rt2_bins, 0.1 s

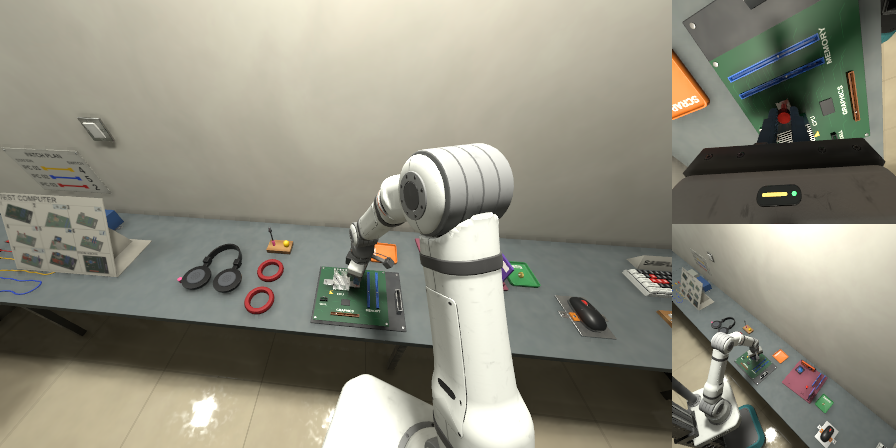R 434 295 66, 0 1 -100, -100 0 0, 17. Head 24 43. Camera 0 184 735, 67 30 -68, 41 -91 0

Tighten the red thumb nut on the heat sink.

0 128 128 128 128 128 128 255 128 128
